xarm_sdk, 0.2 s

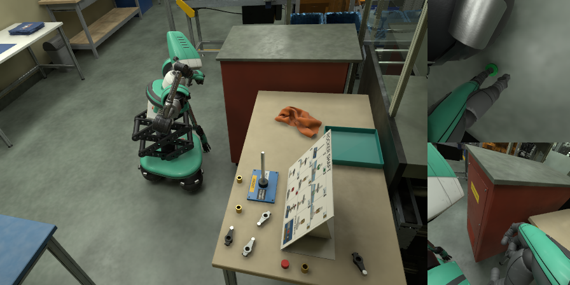R 288 -234 995, -14 31 -94, 91 42 0, 29, tips 16 17 107, 16 78 108, 6 43 74, -10 40 66, -22 39 60. L 311 278 83, 68 42 -60, 28 60 75, 49, tips 69 -88 87, 34 -146 93, 5 -157 97, -23 -147 93, -50 -124 82. Base. Camera 314 -1854 1922, 1 75 -66, 99 -12 -12
right.set_servo_cartesian([288.1, -234.4, 995.4, -179.8, -19.8, 114.6])
right.set_gripper_position(256)
right.move_thumb(15.9, 16.6, 106.7)
right.move_index(16.1, 77.6, 107.7)
right.move_middle(6.2, 43.4, 74.0)
right.move_ring(-10.3, 40.1, 65.8)
right.move_little(-21.6, 39.0, 59.7)
left.set_servo_cartesian([311.4, 278.3, 82.8, 128.8, 16.9, 135.2])
left.set_gripper_position(435)
left.move_thumb(68.9, -87.6, 86.5)
left.move_index(34.1, -146.2, 92.7)
left.move_middle(5.3, -157.1, 97.4)
left.move_ring(-23.2, -147.5, 93.4)
left.move_little(-49.6, -123.6, 82.2)
base.move(0.0, 0.0, 0.0)

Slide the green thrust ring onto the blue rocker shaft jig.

right.set_gripper_position(257)
right.move_thumb(15.5, 16.6, 106.8)
right.move_index(16.3, 77.8, 107.4)
right.move_middle(6.2, 44.0, 74.6)
right.move_ring(-10.4, 40.1, 65.8)
right.move_little(-21.0, 39.1, 59.1)
left.set_servo_cartesian([311.5, 278.3, 77.5, 129.0, 16.9, 135.4])
left.set_gripper_position(438)
left.move_thumb(69.1, -87.3, 86.2)
left.move_index(34.8, -146.6, 92.5)
left.move_middle(5.3, -157.2, 97.3)
left.move_ring(-23.2, -147.6, 93.2)
left.move_little(-49.4, -124.5, 81.8)
base.move(0.1, 0.1, 0.0)
